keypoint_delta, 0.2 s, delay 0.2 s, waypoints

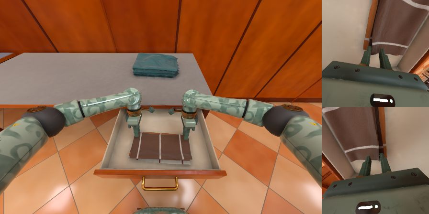R 132 528 274, -1 94 -35, 1 35 94, 26. L -129 529 290, 0 94 -35, 0 -35 -94, 24. Base. Head 0 48. Camera 1219, 0 74 67, 100 0 0

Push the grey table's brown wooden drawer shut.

R500465505500500500500500500 L500457491500508511500504525 B500499500
